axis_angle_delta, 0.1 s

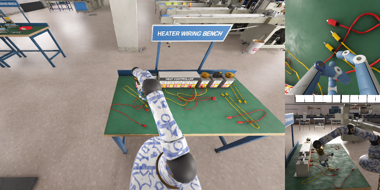R 564 113 51, -33 -35 -88, 61 63 -48, 29, tips 0 29 102, 17 10 146, -16 9 146. Base. Head 0 49. Camera 18 151 711, 66 0 -75, 0 -100 0

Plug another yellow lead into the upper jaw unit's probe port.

position: -0.5 -0.5 -0.3; rotation: -0.02 0.02 -1.00 0.3; gripper: 2.9; index: 0.0 0.0 0.0; middle: 0.0 0.0 0.0
base: 0.0 0.0 0.0
